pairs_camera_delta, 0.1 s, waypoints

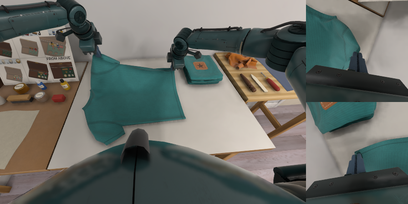R 106 -184 676, -5 24 97, 8 97 -23, 4. L -253 -222 583, -5 24 97, -8 -97 23, 3. Base. Head -6 52. Camera 1297, 0 -62 -78

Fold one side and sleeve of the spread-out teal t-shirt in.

R: position x=-3 y=-3 z=+54 rotation rx=+2.7 ry=-0.4 rz=+0.4 grip=-4 | L: position x=-4 y=-2 z=+53 rotation rx=+2.3 ry=+0.2 rz=+0.0 grip=-3 | base forward=+0 left=+0 turn_left=+0.0 | head pan=+0.6 tilt=-0.5
